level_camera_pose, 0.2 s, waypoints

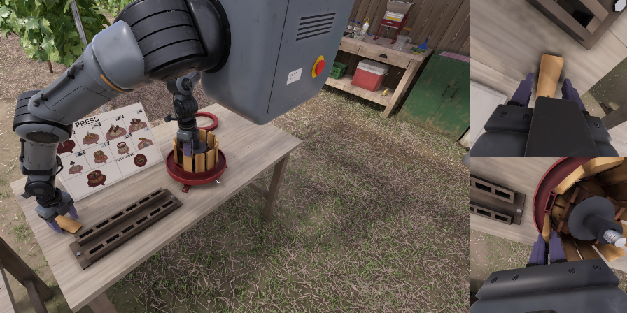R -140 639 788, 0 100 0, 23 0 97, 11. L -559 805 533, 1 100 0, -37 1 -93, 59. Base. Camera 1610, 5 63 77, 100 -8 0
R465660447500600500523500597011 L360701383501600500463501407059 B500500500

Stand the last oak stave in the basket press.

R465664447500600500523500597000 L360704383500600501463501407019
